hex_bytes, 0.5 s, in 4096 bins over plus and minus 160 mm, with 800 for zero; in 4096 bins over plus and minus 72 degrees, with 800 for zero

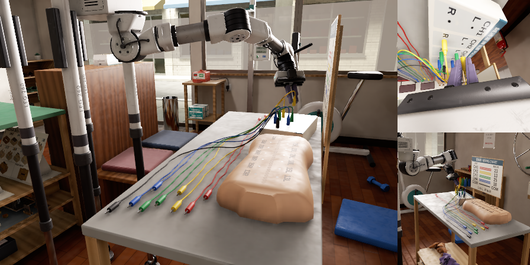R 366 220 1114, 4 78 -62, 100 -1 5, 10. Base. Camera 1130, -1 30 96, 100 3 0

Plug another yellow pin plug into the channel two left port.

8348038E37FF7C37F1FFF800800800
